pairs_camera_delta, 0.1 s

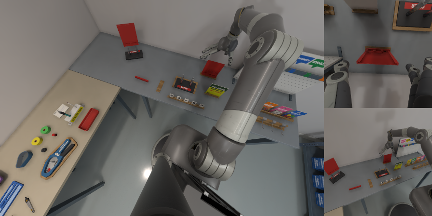R 422 -365 817, 0 36 93, -93 -33 13, 152, tips 0 -93 176, 30 122 159, 0 91 178, -30 120 160. Base. Camera 817, 0 -36 -93

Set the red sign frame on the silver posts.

position x=+0 y=+0 z=+0 thumb thumb_x=+0 thumb_y=+2 thumb_z=+0 index index_x=+0 index_y=+2 index_z=-2 middle middle_x=+0 middle_y=-2 middle_z=+0 ring ring_x=+0 ring_y=+4 ring_z=-3 | base forward=+0 left=+0 turn_left=+0.0
